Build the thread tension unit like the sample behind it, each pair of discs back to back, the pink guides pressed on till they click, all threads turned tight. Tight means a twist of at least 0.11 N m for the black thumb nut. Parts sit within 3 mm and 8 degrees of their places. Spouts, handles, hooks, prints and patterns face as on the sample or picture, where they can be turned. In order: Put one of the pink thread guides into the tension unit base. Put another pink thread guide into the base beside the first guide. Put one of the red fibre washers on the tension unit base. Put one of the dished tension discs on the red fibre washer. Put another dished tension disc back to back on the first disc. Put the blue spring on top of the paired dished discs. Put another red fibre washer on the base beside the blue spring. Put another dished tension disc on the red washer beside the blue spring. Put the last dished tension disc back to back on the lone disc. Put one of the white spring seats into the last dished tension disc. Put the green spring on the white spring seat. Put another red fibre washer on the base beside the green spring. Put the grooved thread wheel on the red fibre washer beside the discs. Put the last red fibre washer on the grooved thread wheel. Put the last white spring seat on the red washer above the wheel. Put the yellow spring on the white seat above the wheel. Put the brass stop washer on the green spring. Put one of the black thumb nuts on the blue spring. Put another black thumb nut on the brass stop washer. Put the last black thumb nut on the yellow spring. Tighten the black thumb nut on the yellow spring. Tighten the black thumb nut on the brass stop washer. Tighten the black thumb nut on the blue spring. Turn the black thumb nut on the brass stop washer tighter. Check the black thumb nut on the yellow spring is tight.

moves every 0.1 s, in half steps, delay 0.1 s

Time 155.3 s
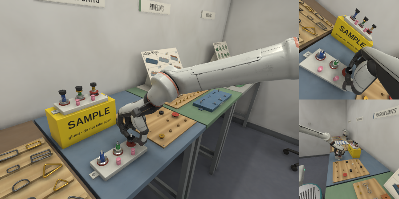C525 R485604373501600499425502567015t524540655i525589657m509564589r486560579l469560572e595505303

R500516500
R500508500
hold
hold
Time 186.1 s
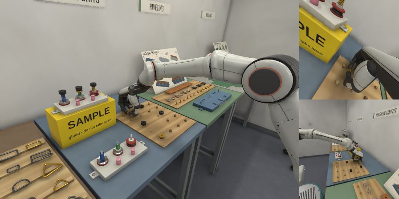C525 R475609432500600499425501566001t524550655i526582657m509562605r486557593l469555584e570524338

Rt500500499i500499499l501500500
Rt500502498i500498498m500500496r500500497l501501497
Rm500499495r500500496l501501496
Rt501504499i501496499r500500496
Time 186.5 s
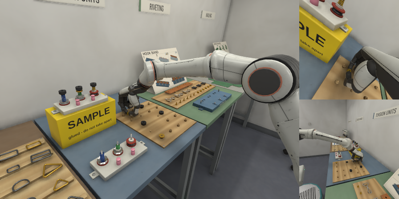C525 R475609432500600499425501566000t524550654i526581656m509562602r486557591l470556582e570524338

R501490499m500500495r500500496l501501496
R501478499m500500495r500500496
R501462499r500501496l500501497
R504450496m500500496r500501496l500501497
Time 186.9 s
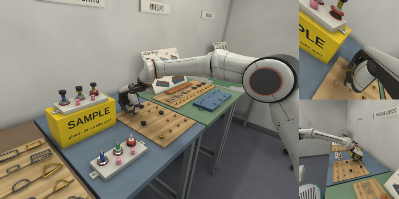C525 R475605432500600499425500566000t525550654i526580657m509561597r486557586l470557578e570523337

R509442481
R515442462m500501497r500501497l500501497
R520460445
R523482432m500502498r499502498
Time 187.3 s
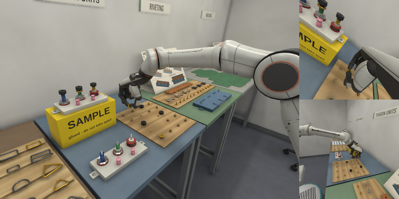C525 R477594425500600500425500566000t525550654i526580657m509562593r486559582l469559574e575518331

R524492419
R523494408
R520492397
R517494391
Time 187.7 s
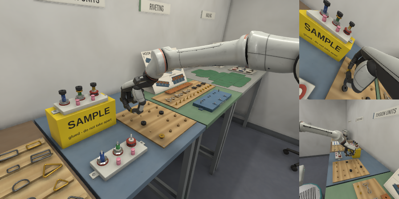C525 R482593405499600500425499566000t525550654i526580657m509563592r485560582l469559574e584509317

R511494392
R507496393
R505496399
R504496415
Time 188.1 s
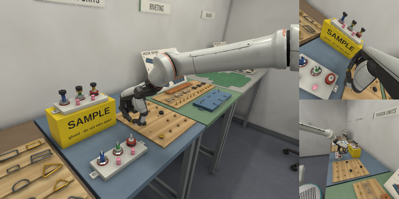C525 R484592382500600501425499566000t525550654i526580657m509563592r485560582l469559574e594505304

R504496439
R502498462
R500498482
hold
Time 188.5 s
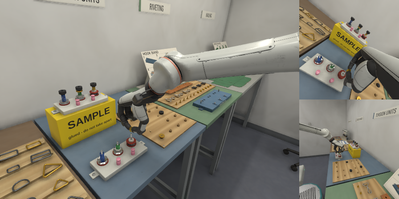C525 R485592373500600500425500566000t525550654i526580657m509563592r485560582l469559574e598504300

hold
hold
hold
hold
R501500501
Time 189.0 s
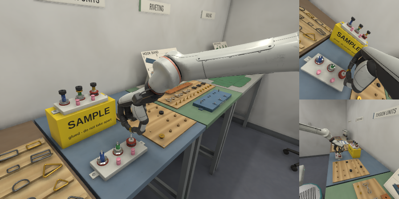C525 R485592373500600499425501566000t525550654i526580657m509563592r485560582l469559574e598504301

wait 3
R503504500500502506500
R503508500500502508500
R503510500500500506500
R501510501
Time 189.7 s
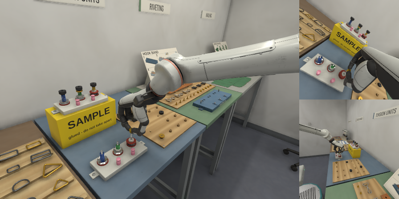C525 R485593373497600500426498567000t525550654i526580657m509563592r485560582l469559574e599504300

R501512501
R501512499
R501510499
R501512499
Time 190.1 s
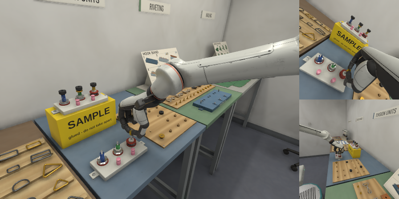C525 R485596373496600499425498567000t525550654i526580657m509563592r485560582l469559574e598504300

R501514501
R501516501
R503516500
R501514499
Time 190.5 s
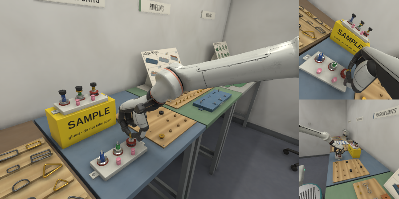C525 R485599373496600499425498567000t525550654i526580657m509563592r485560582l469559574e597504301

hold
hold
hold
Rt501502500i500498499
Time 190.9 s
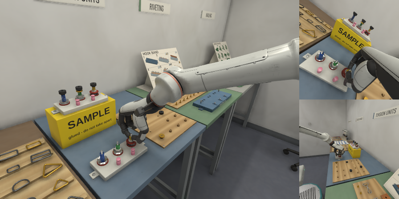C525 R485601373496600499425498567000t525550654i526580657m509563592r485560582l469559574e597504301

Rt500500499i500499500
Rt500499500i500501500
Rt500498500i500502500
Rt500498500i500503500
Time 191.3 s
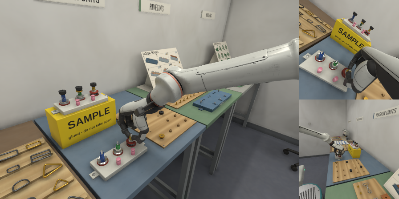C525 R485601373496600500425498567002t524549654i526581657m509563592r485560582l469559574e597504301

Rt500497500i500503500
Rt500495500i499506500m500499505r500498503l500499502
Rt500497500m500499508r501496505
Rm500499510r500498509l501496505
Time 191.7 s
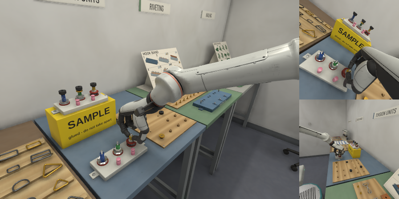C525 R485601373496600499425498567008t524545654i526586657m509563594r486559583l469558575e597504301

Rm500499508l501497505
R503490500r500501505l501499503
R503472500m500500503r500500503l501500502
R500450500501500499500r500500503l501500503
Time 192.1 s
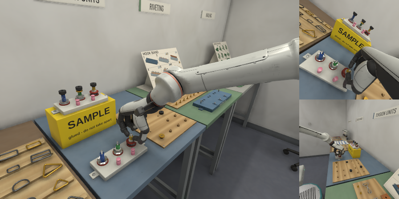C525 R485600373496600499425498567010t524544654i525589657m509561604r486557591l469555580e598504301

R500438500501500496500
R501440499500500494500l500500503
R501456499
R500476500500500497500
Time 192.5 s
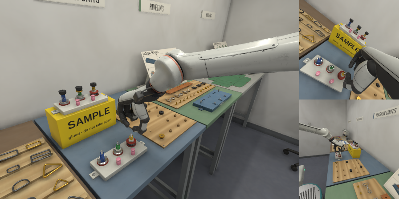C525 R485587373499600500425499567010t524544654i525589657m509562605r486557594l470555583e599504300

hold
hold
hold
R503498500
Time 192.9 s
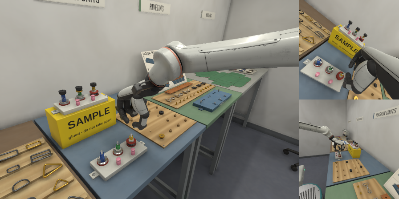C525 R485585373500600500425500567010t524544654i525589657m509562605r486557594l470555584e599504300

Rt500499502i499502502m499500501
Rt500490512i498514514m499501516
Rt500475521i498534521m498513545
Rt499452519i503549516m498553566
Rt500454510i509539506m498582554
Rt498468501i508520500m501572526
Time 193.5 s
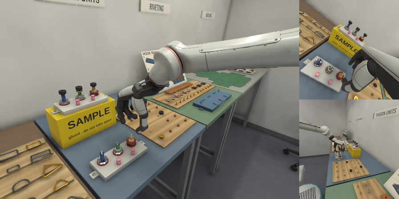C525 R485586373500600500425500567083t524508677i525633679m507591665r486557594l470555584e599504300

Rt498487498i507509498m502538504
Rt498494498i503505499m503513499
hold
hold
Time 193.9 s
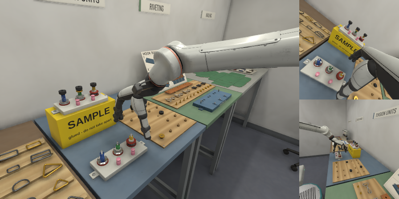C525 R485585373500600500425500567136t522486676i534648677m509648678r486557594l470555584e599504300

hold
hold
hold
R517500508t500509502i500497501m500496500
R539502516t500515502i500491501m500491500
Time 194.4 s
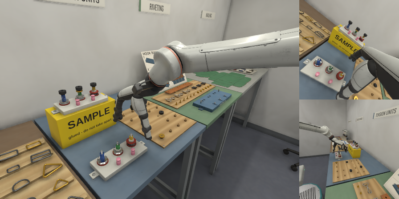C525 R486586374500600500425500567136t522486675i534648677m509648678r486557594l470555584e600504300

R564502528t499517501i500488501m500488500
R581504535t499512500i500490500m500488500
R588506539t499510499i500491499m500488500
R590510541499500499500t500512500i500490500m500488500
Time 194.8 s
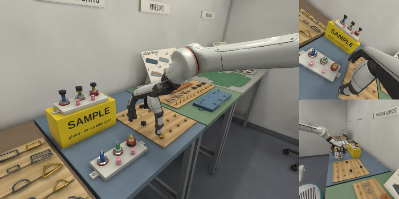C525 R502587381499600500425499567108t521504677i533633678m509633678r486557594l470555584e606504295

R577520534t500514500i500489500m500488500
R559528527t500513500i500488500m500488500
R535530515t500510500i500489500m500488500
R516526506t500509500i500489500m500488500
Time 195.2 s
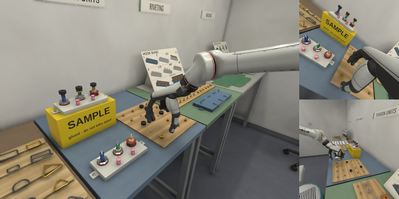C525 R515592387499600499425500567077t521520676i533618678m509618678r486557594l470555584e609504293

R504516501t500508500i500488500m500488500
Rt500508500i500488500m500488500
Rt500508500i500488500m500488500
Rt500509500i500487500m500488500
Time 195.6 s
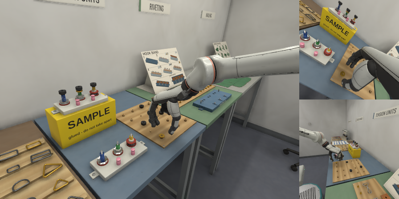C525 R515594387500600499425500567052t521529677i533604678m509602678r486557594l470555584e608504293

Rt500509500i500489500m500494500
Rt500508500i500494500m500495500
Rt500503500i500497500m500497500
Rt500499500m500499500
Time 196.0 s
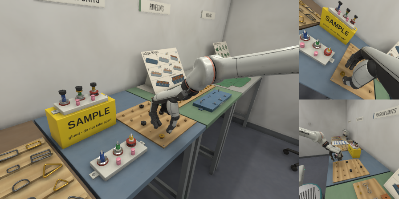C525 R515594387500600499425500567034t521539677i533594678m509594678r486557594l470555584e608504293

Rt501503499i500497499m500498499r500500498l501501499
R501502499t500501500i500499500m500499500r500500499l500500501
R500506497t501504499i500498499m500498499r500500499l500500499
R497510497t500505499i500498499m500498499r500500496l500500496
R496514496t500500501i500501500m500500501r500500501l501500501
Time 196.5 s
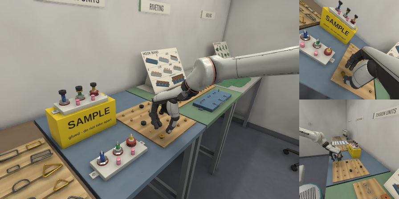C525 R515595387500600499425501567030t522541676i533591678m509592677r486557593l469555584e608504293

R498516496t500499501m500501501
R500518497l500500503
R500516497l500500501
R499514499
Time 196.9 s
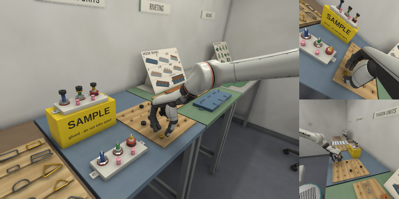C525 R515599386500600499425501567031t521541677i533592678m509593678r486557594l470555585e607504294

R500512500
R500510500
R501508499
R501506499
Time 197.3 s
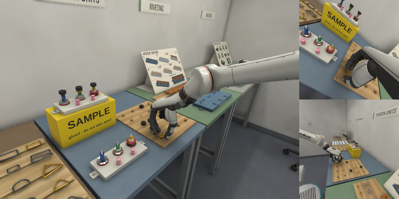C525 R514602386500600499425500567031t521541677i533592678m509593678r486557594l470555585e607504295

R503506500
R501506501
hold
hold
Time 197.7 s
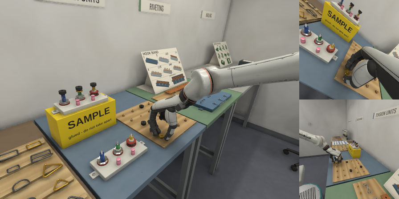C525 R515603386500600499425501567031t521541677i533592678m509593678r486557594l470555585e606504295

hold
Rt500505500i500496500m500496500
Ri500495500m500495500
Rt500505500m500495500
Rt499500500i500495500m500495500
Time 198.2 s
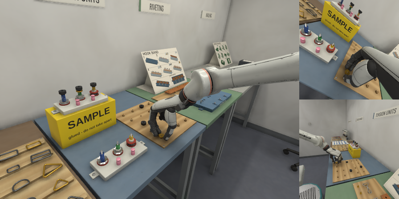C525 R515603386500600499425501567023t522544677i533588678m509589678r486557594l470555585e607504295

Rt500499500i500495500m500495500
Ri500495500m500495500
Ri500495500m500495500
Ri500495500m500499500
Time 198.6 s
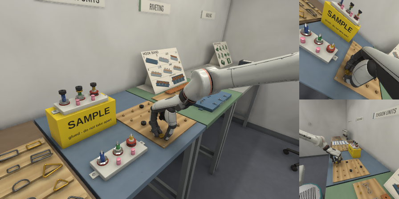C525 R515603386500600499425500567019t521543677i534583678m509583678r486557594l470555585e607504295

R501500499t500503500i500499500m500499500
Rt500507498i500499499m500498499r500500499l500500499
Rt500509498m500497499r500500496l501500496
Rt500506498
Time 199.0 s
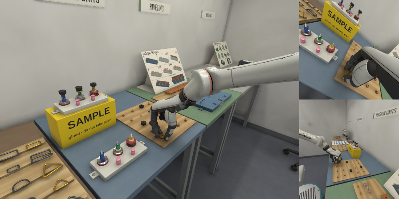C525 R515603386500600499425501567017t521544677i534582678m509583678r486557593l470555583e607504295

R500496500i499498499r500500496l501501496
R500488500i499497499r500500496l501501497
R500478500r500501496l500501497
R501464499m499496498r500501497l500501497
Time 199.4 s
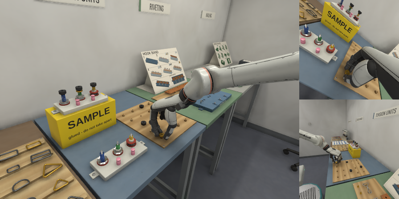C525 R514601386500600499425500567017t521544677i534582678m509583678r486557587l470556579e607504294

R496452502t501506499r500501497
R485442511r499502498l500501498
R464450522r499502498
R438470539t500507499
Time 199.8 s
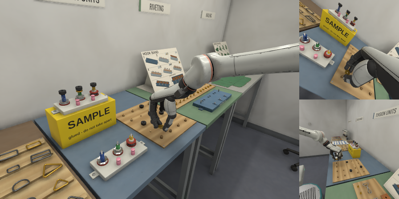C525 R511590389500600500426500567017t522544677i534582678m509582678r486559584l469558576e606504295

R418490550r500501498l501501499
R411498554t500507498
R411498551r500501498l500500499
R407498543l500500499
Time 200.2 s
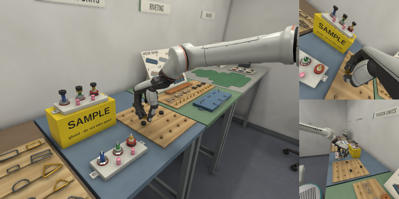C525 R492589400501600498425502567017t522544677i534582678m509582678r486560583l469558575e591506310

R412498515
R427498467
R452496425
R475496402
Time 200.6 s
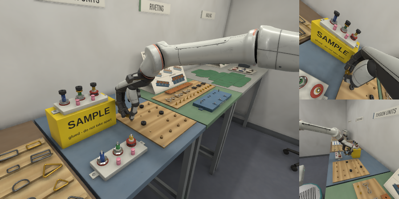C525 R476589395501600499425502567017t522544677i534582678m509582678r486560582l469558574e584509313

R490498394
R497498395
R496498400
R497498411
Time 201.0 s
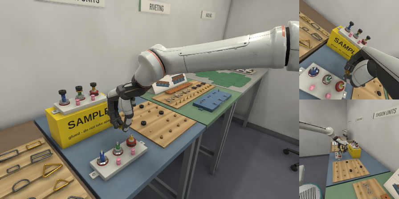C525 R474589372500600500426500567017t522544677i534582678m509582678r486560582l469558574e591506304

R498498428
R500500452
R500500470
R501500487
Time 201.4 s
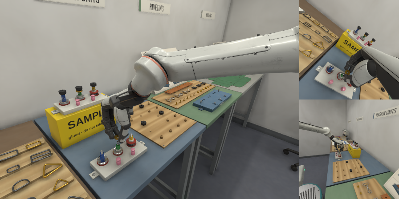C525 R474589360500600500425500567017t522544677i534582678m509582678r486560582l469558574e595505300

hold
hold
R501502501
R501508501501500501500
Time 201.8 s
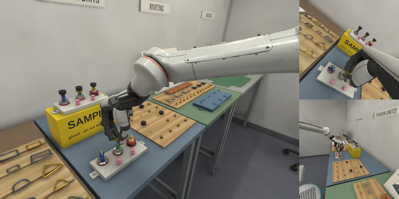C525 R473589360500600499425501567017t522544677i534582678m509582678r486560582l469558574e594505300

R503512500
R503510500501500501500
R503510500
R501510501
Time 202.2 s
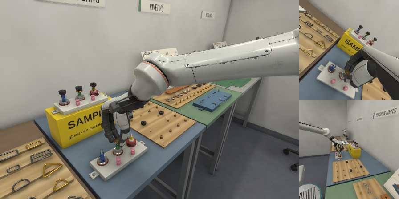C525 R474592360500600501425499567017t522544677i534582678m509582678r486560582l469558574e594505300

R501510501
R503510500
R501510499
R501508499
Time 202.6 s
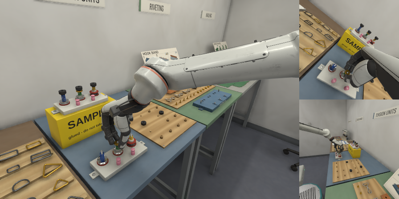C525 R473594360500600501425499567017t522544677i534582678m509582678r486560582l469558574e594505301

R503504500
hold
R501498501
hold
Rt499505499m500497499
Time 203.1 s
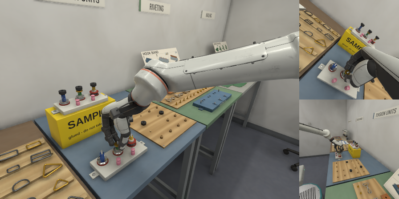C525 R473595360500600501425499567017t522544677i534582678m509582678r486560582l469558574e594505301

Rt500502500i500499500m500499500
Rt500499500i500501500m500501500
Ri500502500m500501500
Rt500498500i500502500m500502500
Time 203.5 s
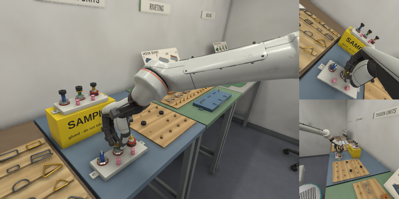C525 R473595360500600501425499567019t521543677i534583678m509584678r486560582l469558574e594505301

Rt500498500i500503500m500503500
Rt500495500i500507500m500507500r500499502l500499502
Rt500494500i500510500m500510500l500500504
Rt500497500i500509500r500496505l500500505
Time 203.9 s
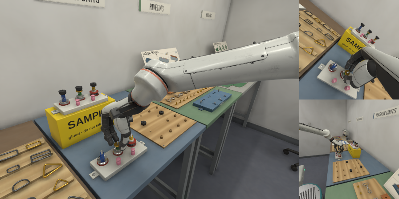C525 R473595360500600501425499567031t521538677i534590678m509591678r486559584l469558576e594505301

Rr500496506l500500504
Rl502497505
Rr500500503l501498504
R503496500r500500503l501498504
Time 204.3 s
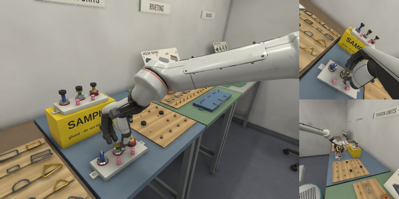C525 R473595360500600501425499567036t521538677i534595678m509595678r486555590l470556582e594505301

R503482500
R503466503r500501502
R511458521r500501502
R519460541
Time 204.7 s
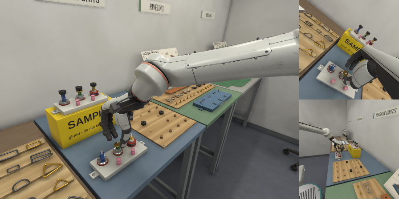C525 R474589362500600501425499567036t521538677i534595678m509595678r486556592l470555584e595505300

R530474565r500501501
R538492583
R542502591
R540502590500500500500
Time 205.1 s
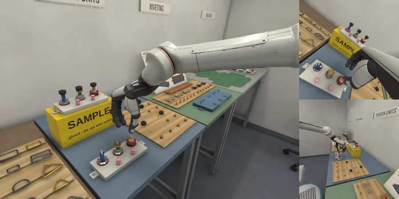C525 R482586379499600500425500566036t521538677i534595678m509595678r486557593l470555584e595505303

R541502588
R540502587
R541504588501500499500
R540510584
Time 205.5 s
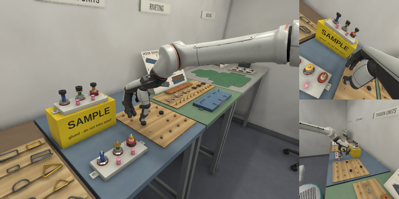C525 R490587398500600500425500566036t521538677i534595678m509595678r486557593l470555584e592506309

R533520570500502500500
R525526552
R516528530
R506522511
